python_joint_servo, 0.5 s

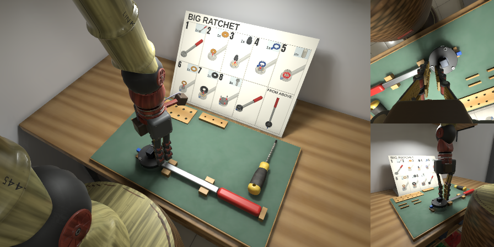R joints -7 -8 42 127 -1 19 -146, 328 38 66, -1 -1 -100, 43 90 -1, 14. Torso joints 258. Camera 18 -244 654, 56 35 -75, 47 -88 -6
arm.servo_j([-0.129, -0.139, 0.732, 2.225, -0.011, 0.329, -2.552])
arm.gripper.move(0.014)
torso.move(0.258)

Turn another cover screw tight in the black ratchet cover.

arm.servo_j([-0.134, -0.136, 0.729, 2.222, -0.011, 0.331, -2.777])
arm.gripper.move(0.000)
